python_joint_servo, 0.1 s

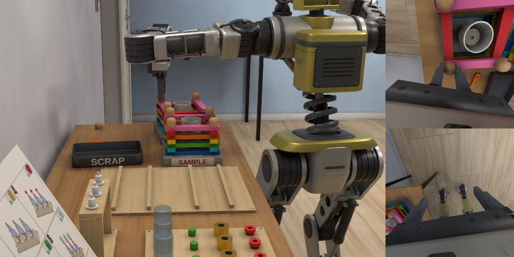R joints 104 20 -85 98 -76 97 -101, 402 -31 243, 0 0 -100, 0 -100 0, 110. L joints 114 100 -113 122 87 -93 -82, 295 424 124, 0 0 -100, -96 26 0, 25. Torso joints 376. Base. Camera -1422 656 509, 94 -19 -28, -19 -98 1
right.servo_j([1.807, 0.353, -1.491, 1.704, -1.328, 1.698, -1.766])
right.gripper.move(0.110)
left.servo_j([1.984, 1.745, -1.970, 2.133, 1.519, -1.616, -1.437])
left.gripper.move(0.025)
torso.move(0.376)
base.move(0.000, 0.000, 0.000)

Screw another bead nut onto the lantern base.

right.servo_j([1.806, 0.352, -1.492, 1.702, -1.329, 1.698, -1.767])
left.servo_j([1.975, 1.745, -1.966, 2.130, 1.517, -1.612, -1.885])
left.gripper.move(0.000)
